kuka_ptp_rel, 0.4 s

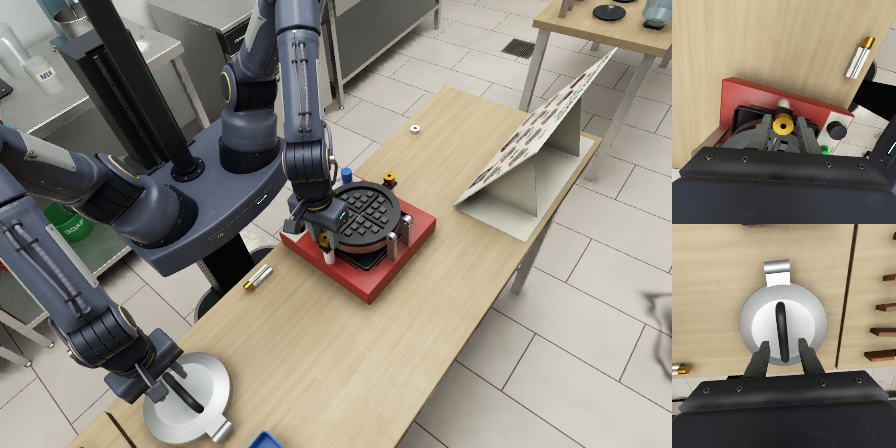R joints 8 24 -19 113 -18 36 -13, 379 -366 940, 0 0 -100, 2 -100 0, 41. L joints -19 40 10 104 -31 51 -30, 422 35 979, 0 0 -100, -99 -16 0, 35. Torso joints 580. Base. Camera 848 -300 1692, -47 41 -78, 76 64 -12

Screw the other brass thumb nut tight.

L: PTP_REL {A1 -7.96, A2 -0.25, A3 -10.65, A4 -0.01, A5 8.24, A6 -2.44, A7 38.39}
